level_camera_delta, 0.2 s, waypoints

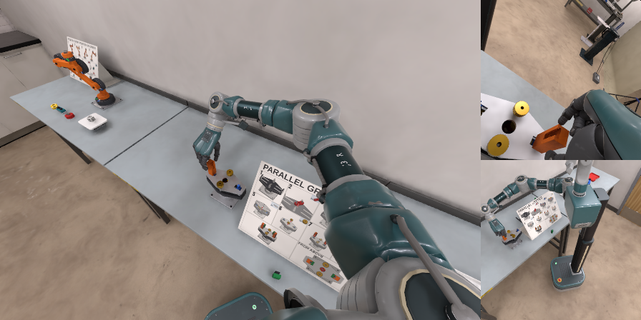R -113 536 441, -3 100 0, -57 -2 -82, 25, tips 15 19 124, 15 75 125, 6 43 74, -10 41 65, -21 40 59. Base. Camera 1517, 0 76 65, 100 0 0

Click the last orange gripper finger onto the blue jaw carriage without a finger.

R500479500t500500500i500500500m500500500r500499500l500499501 B500500500
